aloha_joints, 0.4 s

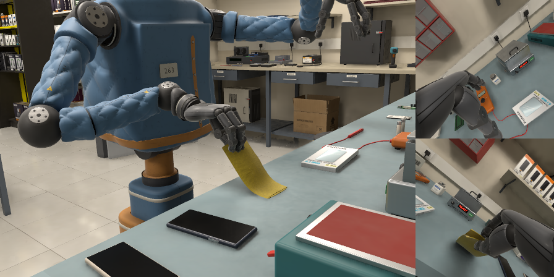R joints 29 46 -60 135 -22 -77 73, 473 -176 90, 56 -1 -83, 83 0 56, 4, tips 25 34 125, 24 52 122, 6 56 124, -13 57 121. L joints 84 34 -47 106 55 -109 51, 546 189 327, 0 0 -100, -100 0 0, 96, tips 17 13 122, 29 -106 123, 6 -107 125, -18 -107 121. Torso joints 387. Camera 987 -849 330, -64 72 -25, 75 66 -4
[1.458, 0.594, -0.816, 1.845, 0.955, -1.898, 0.885, 1.00, 0.017, 0.013, 0.122, 0.029, -0.106, 0.123, 0.006, -0.107, 0.125, -0.018, -0.107, 0.121, 0.509, 0.809, -1.042, 2.349, -0.392, -1.342, 1.281, 0.04, 0.025, 0.034, 0.125, 0.024, 0.052, 0.122, 0.006, 0.056, 0.124, -0.013, 0.057, 0.121, 0.387]

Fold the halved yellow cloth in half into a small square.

[1.457, 0.594, -0.816, 1.846, 0.956, -1.898, 0.885, 1.00, 0.017, 0.013, 0.122, 0.029, -0.106, 0.123, 0.006, -0.107, 0.125, -0.018, -0.107, 0.121, 0.777, 0.714, -0.888, 2.236, 0.321, -1.584, 1.046, 0.00, 0.025, 0.038, 0.124, 0.024, 0.048, 0.120, 0.006, 0.056, 0.124, -0.014, 0.057, 0.121, 0.387]
